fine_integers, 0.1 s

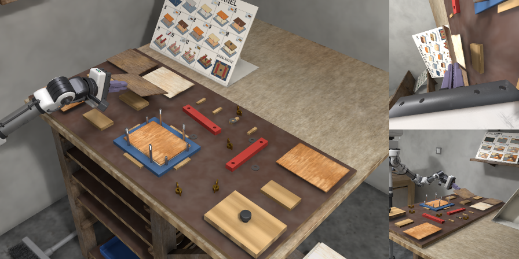R 859 -52 1000, 86 -37 -36, -33 14 -93, 1. Base. Camera -219 -718 1837, 72 28 -63, 36 -93 0
85859,-5189,100007,-11940,18189,-12548,141,0,0,0

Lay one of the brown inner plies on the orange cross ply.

82194,-8137,102842,-12159,18438,-12358,43,-2,-11,-1
